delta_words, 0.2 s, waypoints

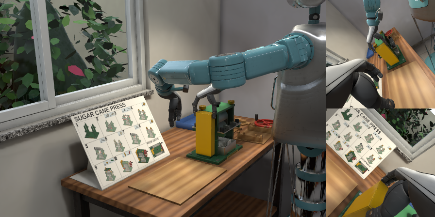R 170 438 1520, 0 100 -1, -81 0 58, 70, tips 15 5 125, 21 90 126, 4 90 125. L 32 395 1298, 0 100 0, -28 0 -96, 60, tips 15 -9 124, 21 -85 125, 4 -84 125. Base. Camera 647, -1 26 97, 100 2 0

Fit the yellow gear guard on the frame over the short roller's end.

R down 4 close 15t502533496i499478499m500489499 L right 0 open 1t500500500i500500500m500500500
